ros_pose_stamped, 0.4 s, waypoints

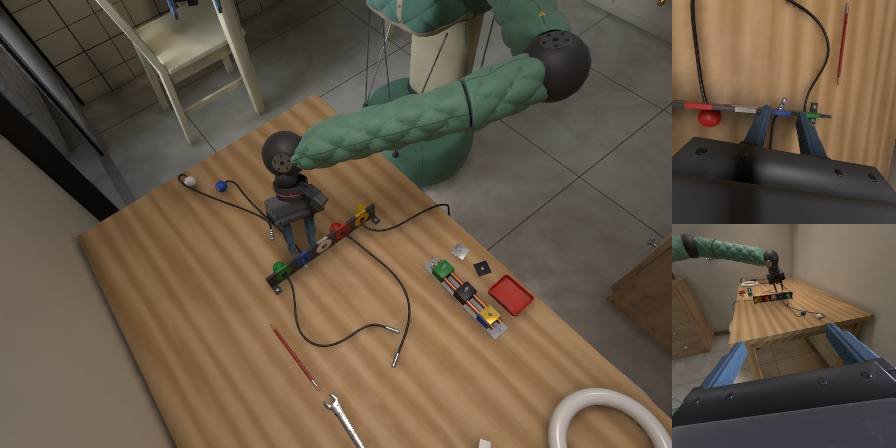R 680 -247 948, 35 93 -15, 93 -32 18, 110. L 911 469 831, 29 36 -88, 95 -18 24, 36. Camera 1079 893 1642, -27 -43 -86, -74 66 -10
right_pose: {position: {x: 0.6802, y: -0.2473, z: 0.9478}, orientation: {x: -0.582, y: -0.489, z: -0.566, w: 0.319}}
right_gripper: {position: 0.1100}
left_pose: {position: {x: 0.9112, y: 0.4693, z: 0.8313}, orientation: {x: -0.731, y: -0.639, z: -0.237, w: 0.041}}
left_gripper: {position: 0.0363}

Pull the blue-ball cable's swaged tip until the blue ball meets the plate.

right_pose: {position: {x: 0.6803, y: -0.2469, z: 0.9482}, orientation: {x: -0.582, y: -0.489, z: -0.566, w: 0.319}}
left_pose: {position: {x: 0.9053, y: 0.4898, z: 0.8375}, orientation: {x: -0.751, y: -0.617, z: -0.140, w: -0.191}}
